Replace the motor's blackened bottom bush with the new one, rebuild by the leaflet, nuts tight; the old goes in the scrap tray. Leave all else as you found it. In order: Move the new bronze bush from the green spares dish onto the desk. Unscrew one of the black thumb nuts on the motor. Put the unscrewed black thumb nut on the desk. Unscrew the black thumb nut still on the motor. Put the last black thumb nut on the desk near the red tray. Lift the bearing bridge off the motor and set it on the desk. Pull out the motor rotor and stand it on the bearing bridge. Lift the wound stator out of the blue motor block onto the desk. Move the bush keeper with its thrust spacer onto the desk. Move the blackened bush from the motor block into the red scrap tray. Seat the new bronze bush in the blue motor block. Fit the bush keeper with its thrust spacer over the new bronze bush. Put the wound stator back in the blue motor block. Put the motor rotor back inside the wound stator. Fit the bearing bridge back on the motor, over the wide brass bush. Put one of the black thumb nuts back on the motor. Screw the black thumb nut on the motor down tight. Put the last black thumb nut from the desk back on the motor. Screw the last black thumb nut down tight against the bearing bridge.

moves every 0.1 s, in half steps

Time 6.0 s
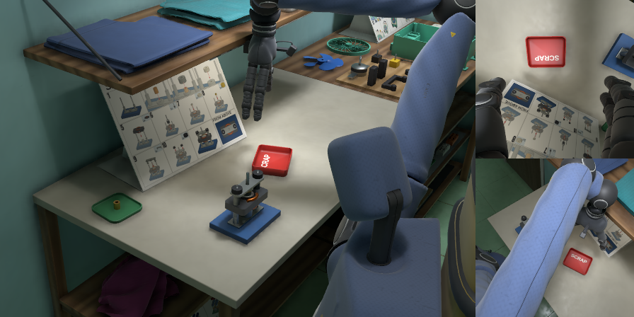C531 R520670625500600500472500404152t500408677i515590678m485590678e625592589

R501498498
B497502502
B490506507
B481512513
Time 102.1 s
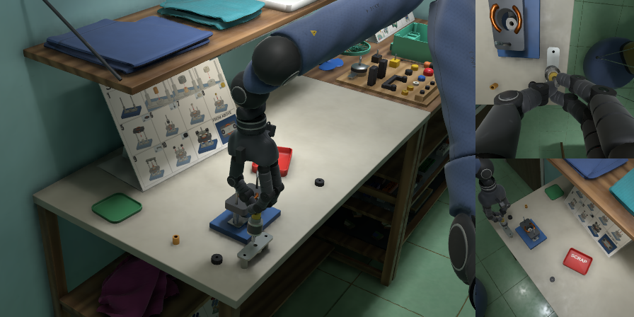C531 R514685525508600499581493441000t500493675i515511679m485503675e606570569

hold
R503496500
R506498499
R508500499
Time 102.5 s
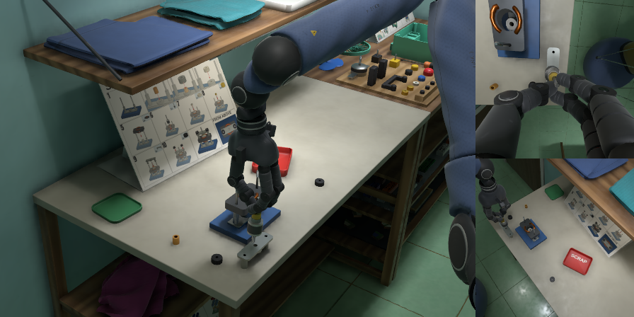C531 R514685526508600499581493441000t500493675i515511679m485503675e606570570

R510502497t500518491i500477488
R508502496
R504502498
R501504498
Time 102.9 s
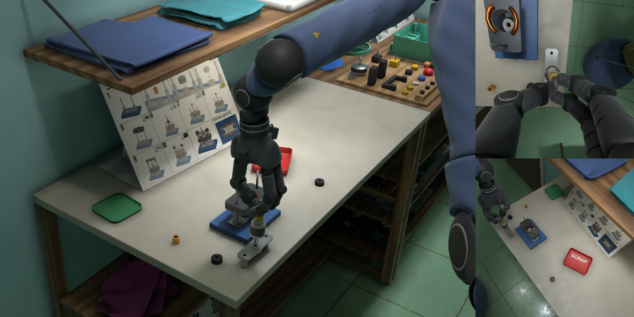C531 R515687526508600499581493441000t500493675i515511679m485503675e607571570

R501504498
R501504498
R502504497
R502502497
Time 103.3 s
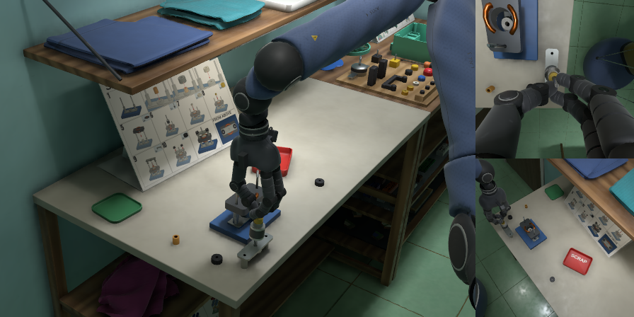C531 R515688526508600499581493441000t500493675i515511679m485503675e606571571

hold
hold
R498510499502500497500
R494522498502500494500
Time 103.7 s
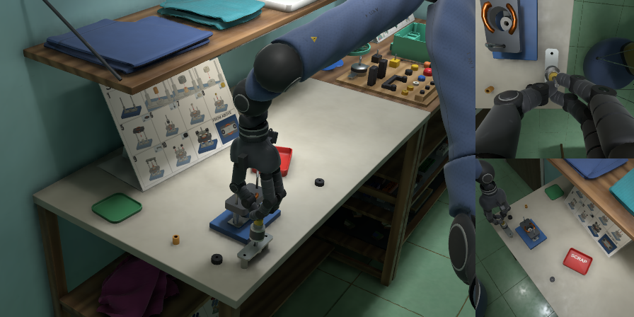C531 R515690526509600499580492441000t500493675i515511679m485503675e604571571

R492524497502500494500
R495518496501500496500t500513494i500482492m500493497
R500508497t500505498i500494498m500498499
Rt500499500i500501500m500501500
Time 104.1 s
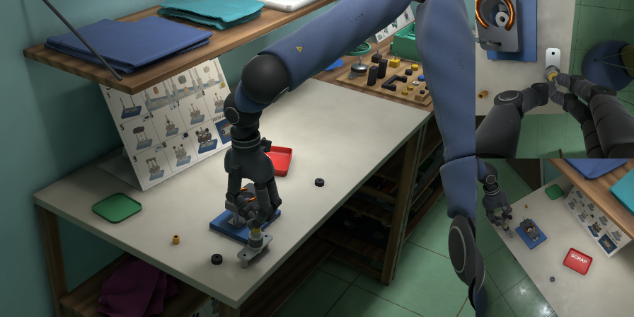C531 R513694525513599500580490441000t500492676i515511679m485503675e598571570

Rt500498500i500502500m500502500
Rt500497500i500503500m500503500
Rt500496500i500503499m500504500
Rt500491500i500506499m500509501
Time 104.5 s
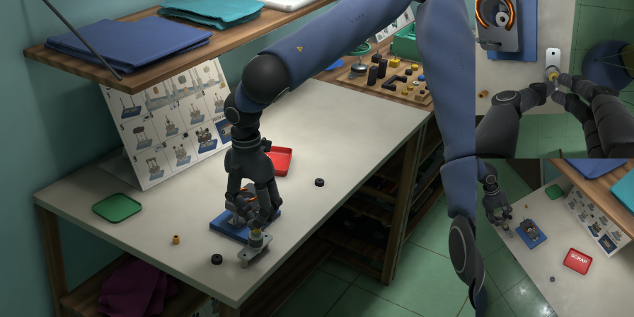C531 R513695525513599500580490441000t500489676i515515679m485506675e598571570

Rt500491500i500504499m500510502
Rt500494501i500502500
Rm500505502
hold
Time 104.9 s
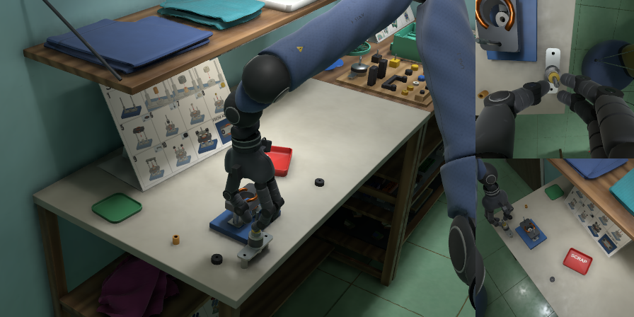C531 R514694525513599500580490441014t500481677i515518678m485516677e598571570

Rm500502501
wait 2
R502480497
R501460498t500496500i500504500m500505500
R502440501t500488500i500512500m500513500
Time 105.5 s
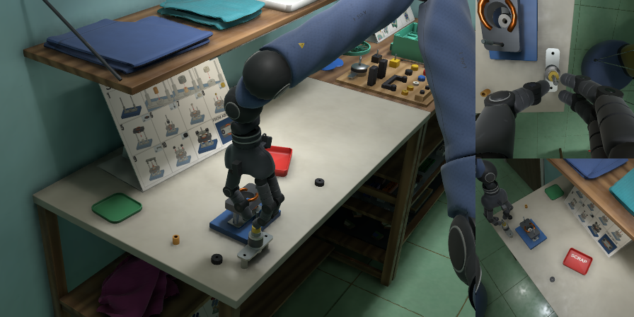C531 R513691525513599500580490441016t500480677i515519678m485518678e600570568

R503436510t500480500i500520500m500520500
R499446540502500504500t500478500i500522500m500523500
R496462570501500508500
R496480593500500510500
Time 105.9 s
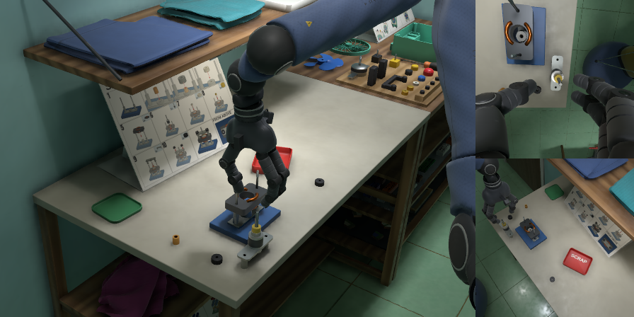C531 R513680534509600500580492441062t500457677i515541678m485541678e609568568

R493496603501500511500
R494510599503500510500
R496516586503500510500i500501500
R498520562
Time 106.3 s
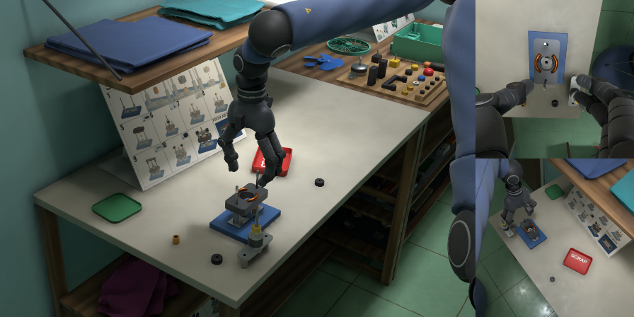C531 R511681555502600499581498441067t500454677i515544678m485544678e618574575

R499520537504500505500
R499514514
hold
R503496500
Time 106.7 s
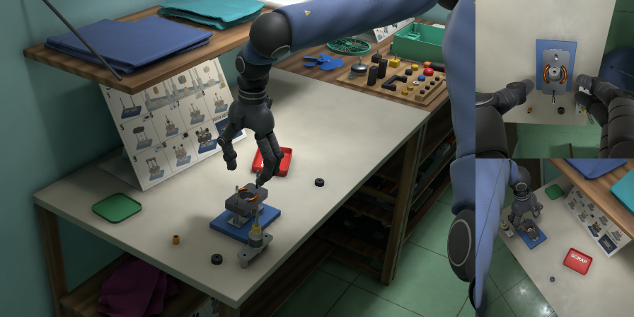C531 R511685560500600500581500441067t500454677i515544678m485544678e619577577

hold
R501500498
R501510498
R503522500
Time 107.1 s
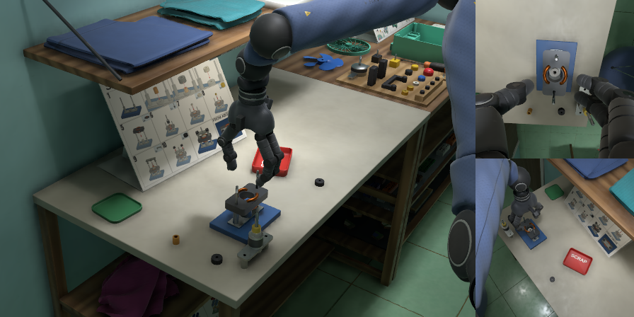C531 R511686560500600501581500441067t500454677i515544678m485544678e619578577

R503540500
R501552498
R501556498
R502552497
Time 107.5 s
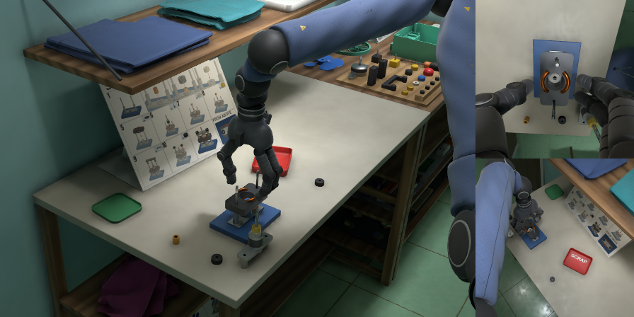C531 R511696560500600500581500441067t500454677i515544678m485545678e616583582

R502540497
R502526497
R501512498
hold
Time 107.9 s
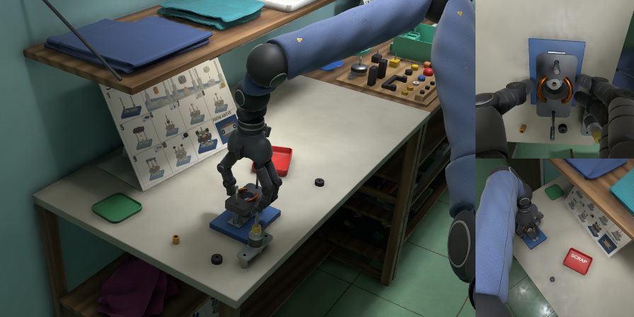C531 R511703560500600501581500441067t500454677i515544678m485545678e614587584

hold
Rt500504500i500496500m500496500
Rt500505500i500495500m500490500
Rt500505500i500495500m500495500
Rt500505500i500495500m500495500
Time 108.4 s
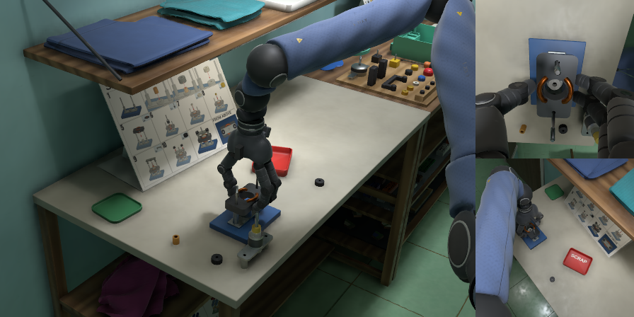C531 R511703560500600501581500441059t500459677i515540678m485539678e614587584

Rt500505500i500494500m500501500
Rt500505499i500496499m500495499
Rt500514496i500489497m500488497
Rt500522493i500482495m500481495
Rt500523493i500481496m500480496
Rt500524493i500480496m500479496
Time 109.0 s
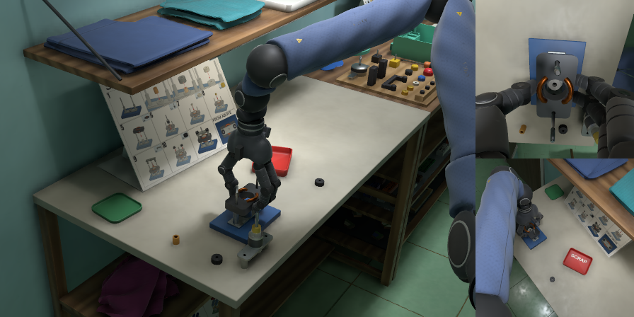C531 R511704560500600500581500441052t500463676i515537678m485537678e614587584

hold
Ri500480495
Rt500523493i500481495m500480495
R501492498t500522494i500482496m500481496
R501480498t500521494m500482496
R502464497
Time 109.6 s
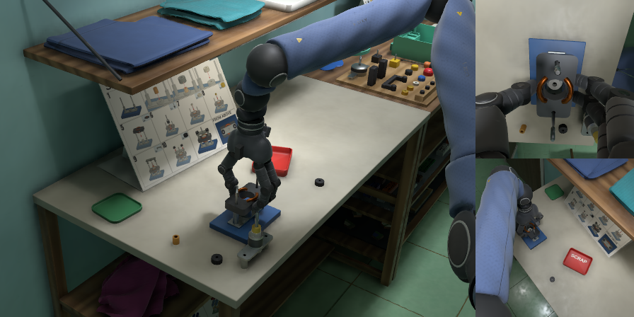C531 R511703560500600500581500441052t500463676i515537678m485537678e615586584

R502450497i500483496
R502440497t500520494
R501440498
R501444498
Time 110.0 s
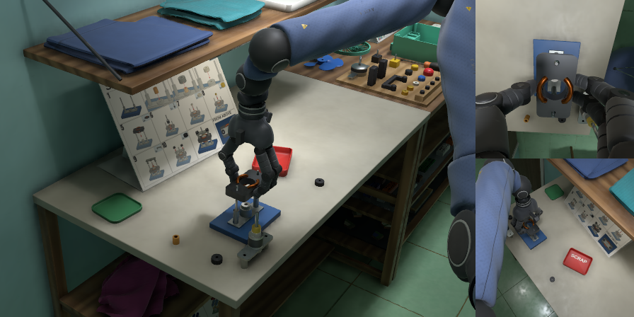C531 R511692560500600501581501441052t500463676i515537678m485537678e617581580

R501446498
R504446501
R517446514
R535448527
